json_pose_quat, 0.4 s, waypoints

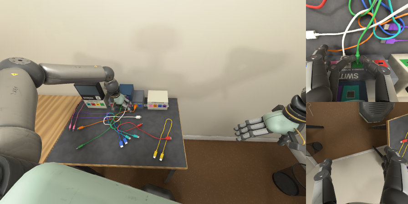R 424 -330 276, 0 0 -100, 0 100 0, 126, tips 0 -75 145, 23 74 147, 0 74 147, -23 74 147. L 581 379 57, 13 4 -99, -13 99 3, 5, tips 0 14 144, 23 -77 145, 0 -9 146, -23 -78 145. Base. Camera 130 20 702, 64 17 -75, 25 -97 0
{"right": {"position": [0.424, -0.330, 0.276], "rotation": [0.001, 0.000, -1.000, 0.000], "gripper": 0.126, "thumb": [0.000, -0.075, 0.145], "index": [0.023, 0.074, 0.147], "middle": [0.000, 0.074, 0.147], "ring": [-0.023, 0.074, 0.147]}, "left": {"position": [0.581, 0.379, 0.057], "rotation": [0.068, -0.062, 0.996, 0.017], "gripper": 0.005, "thumb": [0.000, 0.014, 0.144], "index": [0.023, -0.077, 0.145], "middle": [0.000, -0.009, 0.146], "ring": [-0.023, -0.078, 0.145]}, "base": [0.000, 0.000, 0.000]}

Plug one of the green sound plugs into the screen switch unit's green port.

{"right": {"position": [0.424, -0.330, 0.275]}, "left": {"position": [0.581, 0.378, 0.058], "rotation": [0.070, -0.064, 0.995, 0.017], "gripper": 0.009, "thumb": [0.000, 0.018, 0.145], "index": [0.023, -0.097, 0.134], "middle": [0.000, -0.015, 0.147], "ring": [-0.023, -0.098, 0.133]}}
